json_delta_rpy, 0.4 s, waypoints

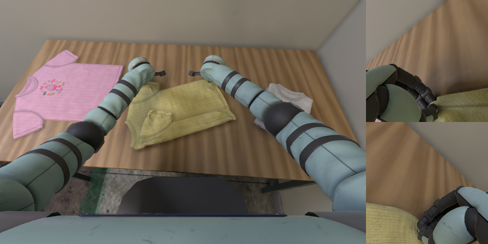R 632 -129 11, 2 0 -100, 93 -37 2, 0, tips 14 40 98, 17 47 102, 4 50 102. L 619 184 11, 2 2 -100, -87 -50 -2, 0, tips 14 -37 100, 18 -49 103, 4 -51 103. Base. Head 0 58. Camera 99 0 609, 47 0 -88, 0 -100 0

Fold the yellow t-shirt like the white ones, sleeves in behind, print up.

{"right": {"position": {"x": -5.4, "y": 1.3, "z": -1.7}, "thumb": {"thumb_x": 1.8, "thumb_y": 8.1, "thumb_z": -2.8}, "index": {"index_x": 0.1, "index_y": -9.0, "index_z": -3.0}, "middle": {"middle_x": 0.0, "middle_y": -5.3, "middle_z": -0.2}}, "left": {"position": {"x": -4.4, "y": -2.0, "z": -1.8}, "rotation": {"roll": 0.0, "pitch": -0.1, "yaw": 0.0}, "thumb": {"thumb_x": 1.0, "thumb_y": -12.4, "thumb_z": -4.8}, "index": {"index_x": -1.2, "index_y": 11.7, "index_z": -3.7}, "middle": {"middle_x": 0.0, "middle_y": 5.4, "middle_z": -0.3}}}
